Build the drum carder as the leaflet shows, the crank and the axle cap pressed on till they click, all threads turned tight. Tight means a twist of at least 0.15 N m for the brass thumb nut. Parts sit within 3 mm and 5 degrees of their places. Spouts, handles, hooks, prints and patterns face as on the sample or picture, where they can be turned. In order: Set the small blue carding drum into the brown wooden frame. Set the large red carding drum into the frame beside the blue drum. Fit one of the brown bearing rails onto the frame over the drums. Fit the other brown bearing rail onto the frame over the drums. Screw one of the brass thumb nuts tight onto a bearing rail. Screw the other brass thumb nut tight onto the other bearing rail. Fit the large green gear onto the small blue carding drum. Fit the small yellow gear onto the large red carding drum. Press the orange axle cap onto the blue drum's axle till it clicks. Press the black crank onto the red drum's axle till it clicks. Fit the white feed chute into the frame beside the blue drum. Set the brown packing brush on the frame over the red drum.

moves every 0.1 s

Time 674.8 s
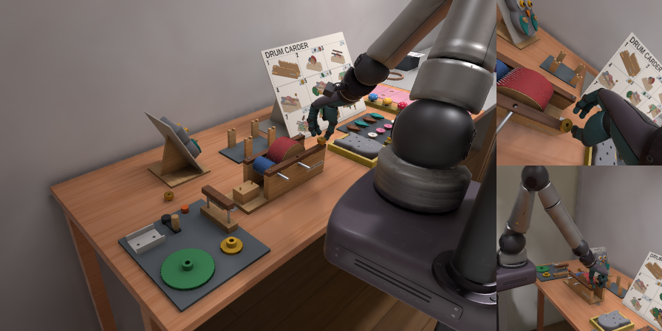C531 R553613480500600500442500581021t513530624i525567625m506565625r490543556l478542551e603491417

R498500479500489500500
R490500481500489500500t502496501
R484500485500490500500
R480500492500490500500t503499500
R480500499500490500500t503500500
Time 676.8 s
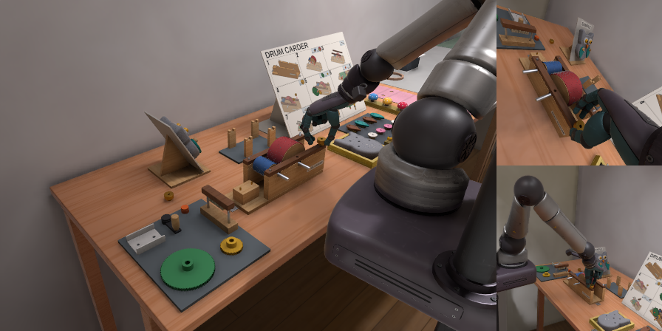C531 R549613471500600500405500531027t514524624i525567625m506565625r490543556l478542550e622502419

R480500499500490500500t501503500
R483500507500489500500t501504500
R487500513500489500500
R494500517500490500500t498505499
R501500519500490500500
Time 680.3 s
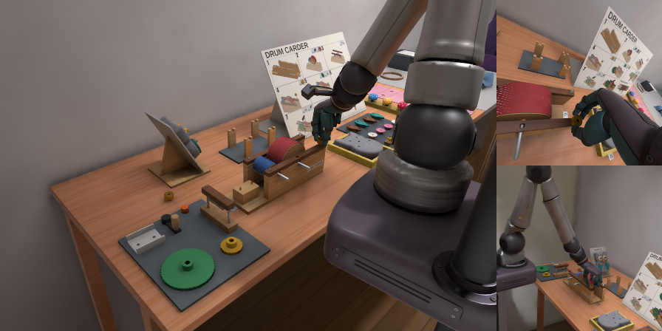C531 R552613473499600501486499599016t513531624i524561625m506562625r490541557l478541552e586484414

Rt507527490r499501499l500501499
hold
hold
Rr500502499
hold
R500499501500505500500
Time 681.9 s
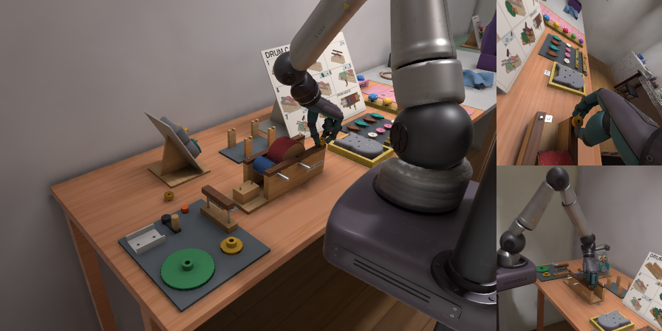C531 R552613474500600501594500535014t506532623i524559624m506563625r490543556l478542551e566491428

R501499497499531500500
Rt521528488m499485493
Rt523528489
R501499497
hold
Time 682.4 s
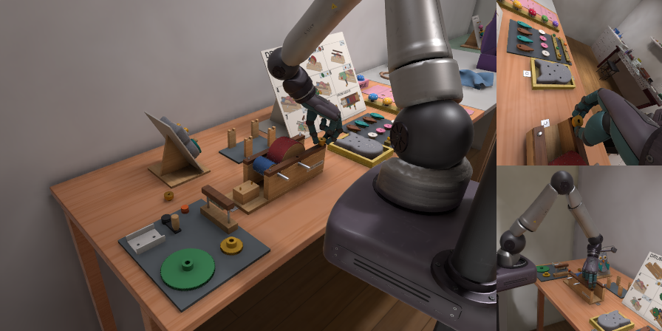C531 R552613474500600500600500502014t507532623i524558624m507564625r490543556l478542551e565494432

hold
R501499497500513500500
R501499497500533500500
R501499497500550500500i497491496m498484492
R501499497499559500500
R500499497499549500500
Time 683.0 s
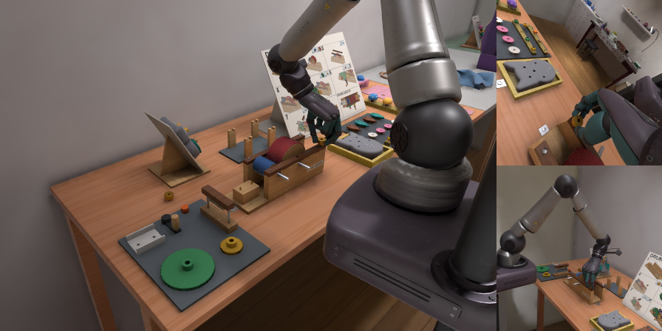C531 R552613474501600501591500458012t505534623i525558624m505564625r490543556l478542551e564498437

R500499497499531500500i496490496
hold
hold
R498498496500502501500
hold
Rt520519495i498495498m500488495
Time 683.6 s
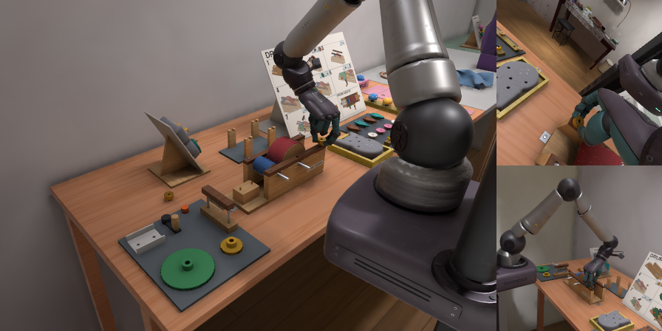C531 R553613475501600500577499436010t501535622i524556623m505564625r490543556l478542551e566501439

R498499496t506505500i499499500m500496499
Rt500499500i500501500m500501500
Rt501496500i500504500m499503500
R497497495t504493501i500507501m499505500
R498490495t511487502i500515502m500509500r500500503l500499501
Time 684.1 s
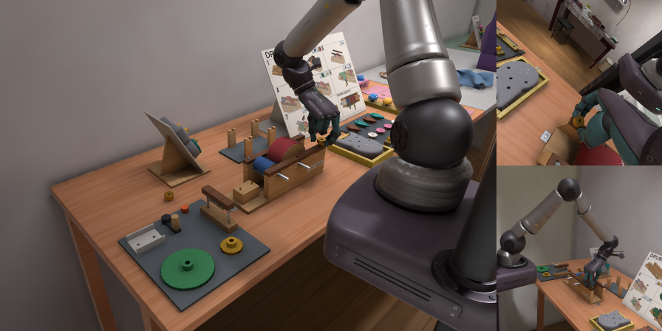C531 R552613475500600500576500435020t501529622i524559623m505569625r490543556l478542551e566500439

R496480494500499500500t512490502i500517502m501508500r500498506l501498505
R488468490504496501500t510495502i500517501m501502500r500497507l500499504
R475463489509491503500t506499501i499504500m501497500r500499504l500499503
R455470483514484505500i499498500r500500502l501498503
R439481476518477506500t502501500i500495500r500500502l501499503
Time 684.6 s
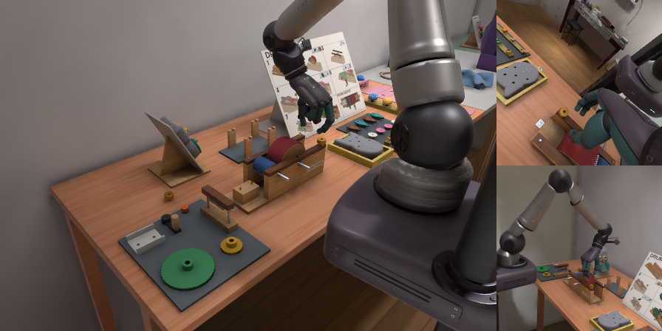C531 R542601470496599510583509445036t514522624i523573625m506572625r490541563l479538557e565493429

R430493473521472508500r500500502
R427499472522469509500
R427504472520468509500r500499501l500500501
R427506472517467507500r500499501l500500501
R427508473514466504500l500500501
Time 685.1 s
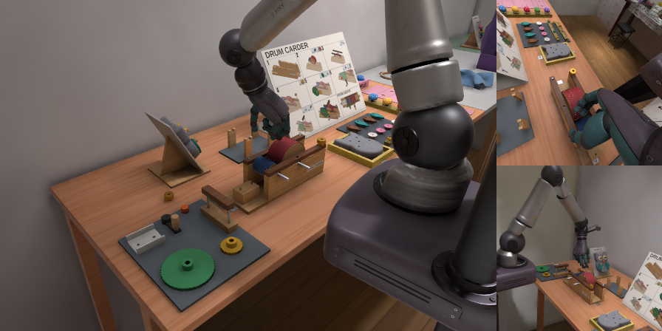C531 R510601460475591532596528493034t515522624i524571625m506571625r490540566l478539559e556487418

R427509474510465500500
R426510475506465496500
R425511477502466491500
R425514478498466487500
R426517478495467482500
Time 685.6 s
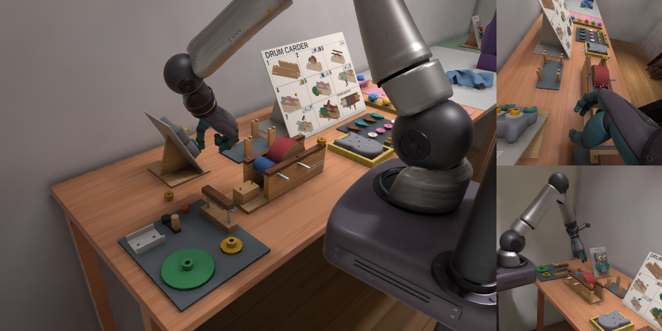C531 R477606450471593522589518543034t515523624i524571625m506571625r490540566l478539559e538496421

R427523478493468479500
R432531480491471478500
R445541484491474479500
R461547490492479482500
R479543494495485488500
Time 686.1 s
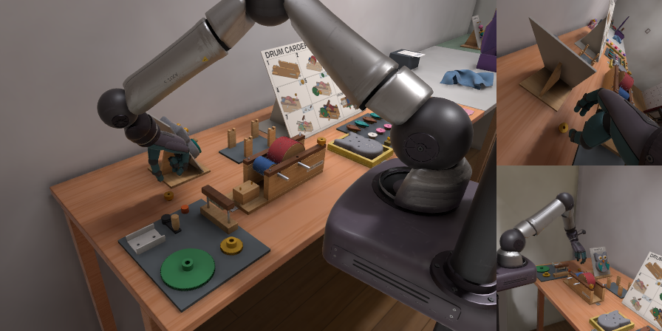C531 R453622442496600502568501573034t515523624i524571625m506571625r490540566l478539559e513519423

R491532498497491493500
R498518499
R501507501
hold
hold
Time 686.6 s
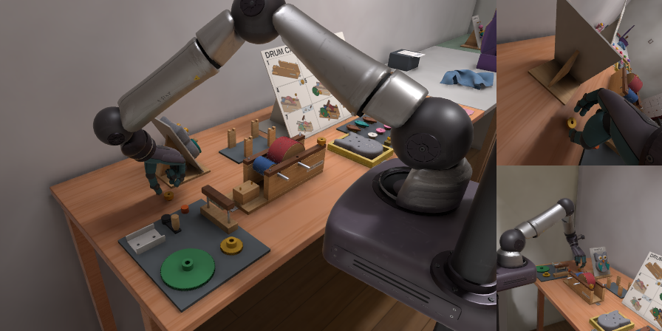C531 R452629441500600501564499577034t515523624i524571625m506571625r490540566l478539559e508527423

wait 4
R502499500
hold
hold
hold
R503505500
R504511500499500500500
R504516500
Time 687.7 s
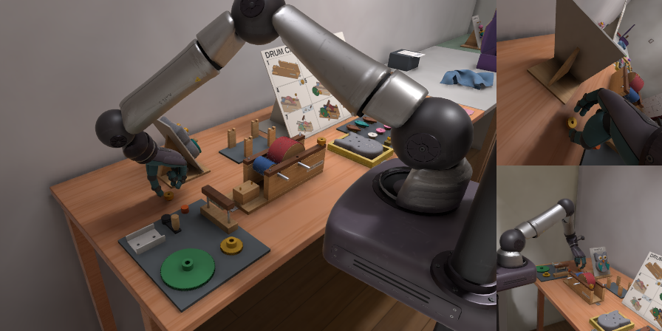C531 R452630441500600500564500577034t515523624i524571625m506571625r490540566l478539559e508527424

R502516501
R502512501
R501506500
hold
hold
hold
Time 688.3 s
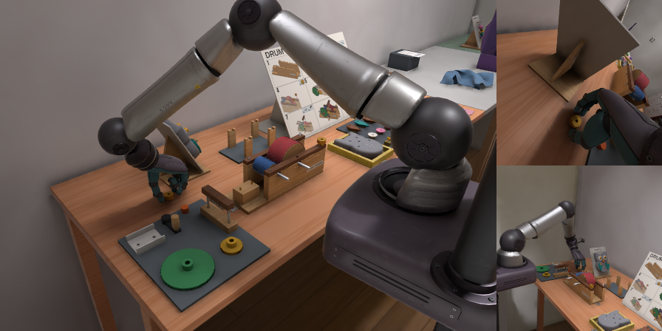C531 R453635442500600500564500577034t515523624i524571625m506571625r490540566l478539559e507530424

Rt500505500i500496500m500495500
R502500500
Ri500496500m500495500
Rt500504500i500496500m500495500
Rt500504500i500496500m500495500
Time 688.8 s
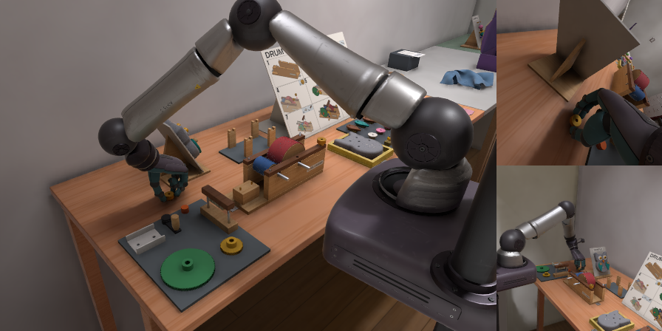C531 R453635441500600500564500577021t515528624i524565625m506564625r490540566l478539559e507530424

Rt500504500i500496500m500495500
Rt500499500i499500500m500495500
R501498500t501506498i499498499m500498498
R501493500t501514496i499495498m500496497r500500497l501501498
R503485502
